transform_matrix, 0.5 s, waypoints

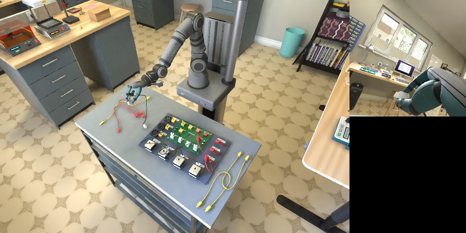R 569 -66 1056, 70 8 -71, 65 -48 58, 5, tips 13 28 104, 13 54 106, 5 38 53. Base. Camera 1014 614 1758, -51 -45 -73, -62 78 -5
matrix: 0.302 0.652 0.695 0.569 0.872 -0.484 0.076 -0.066 0.386 0.583 -0.715 1.056; gripper: 0.005; thumb: 0.013 0.028 0.104; index: 0.013 0.054 0.106; middle: 0.005 0.038 0.053
base: 0.000 0.000 0.000

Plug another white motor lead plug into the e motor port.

matrix: 0.397 0.569 0.720 0.570 0.701 -0.695 0.162 -0.054 0.592 0.440 -0.675 1.048; gripper: 0.000; thumb: 0.014 0.037 0.101; index: 0.014 0.046 0.103; middle: 0.005 0.038 0.052
base: 0.001 0.000 0.000
